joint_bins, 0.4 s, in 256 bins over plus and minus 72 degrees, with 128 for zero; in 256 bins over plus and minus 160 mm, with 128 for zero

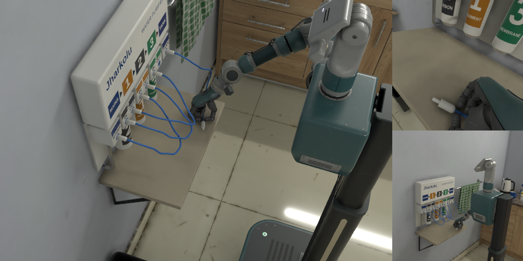R joints 24 62 -59 95 86 -25 -3, 455 -206 -4, -14 36 -92, 93 37 0, 5, tips 18 33 105, 18 61 107, 6 43 73, -10 40 65, -21 39 59. Torso joints 757. Camera 102 870 1436, 20 -57 -80, -94 -34 1

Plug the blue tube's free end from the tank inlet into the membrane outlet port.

128 128 128 127 129 128 127 1 128 132 127 129 122 126 128 128 128 128 128 128 128 128 128 128
